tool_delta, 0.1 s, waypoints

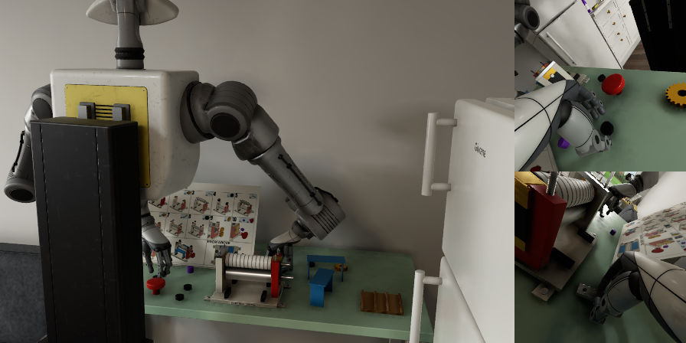R 81 691 1608, 0 100 0, -98 0 18, 5, tips 17 36 123, 19 65 124, 7 49 68, -11 46 60. L -320 674 1560, 2 100 -2, -76 3 65, 39, tips 14 -23 134, 25 -79 135, 7 -79 135, -11 -44 72. Base. Camera 707, 0 21 98, 100 -1 0

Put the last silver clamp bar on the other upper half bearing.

R496499506500500500495t501510495i501490495m500499501r500499501 L500500499500500500499t500501500i500500500m500500500r500500501 B500500500
